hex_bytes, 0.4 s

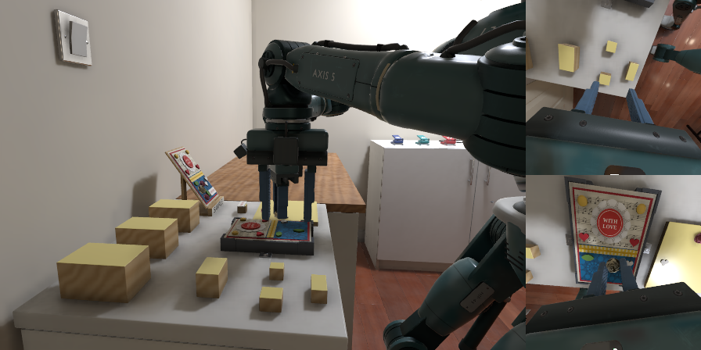R 37 225 734, 0 100 0, -21 -1 98, 23. L 35 153 496, 0 100 0, 99 0 -13, 50. Base. Camera 291, 0 19 98, 100 0 0

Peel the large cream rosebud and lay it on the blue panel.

7BA5D185C800800800D4B8008008008008008008C3800800800
